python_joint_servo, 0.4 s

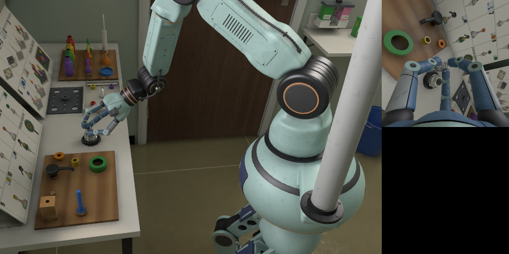R joints 18 51 110 118 49 -105, 570 -31 110, 67 46 -59, 73 -54 41, 18, tips 0 -18 147, 12 7 145, -16 11 147. Torso joints 292. Base. Camera 142 754 835, 10 -77 -63, -97 -21 10
arm.servo_j([0.321, 0.893, 1.919, 2.061, 0.856, -1.838])
arm.gripper.move(0.018)
arm.move_thumb(0.000, -0.018, 0.147)
arm.move_index(0.012, 0.007, 0.145)
arm.move_middle(-0.016, 0.011, 0.147)
torso.move(0.292)
base.move(0.000, 0.000, 0.000)

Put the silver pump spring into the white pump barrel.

arm.servo_j([0.452, 0.909, 1.869, 1.933, 0.862, -1.779])
arm.gripper.move(0.003)
arm.move_thumb(0.000, -0.015, 0.145)
arm.move_middle(-0.013, 0.006, 0.145)
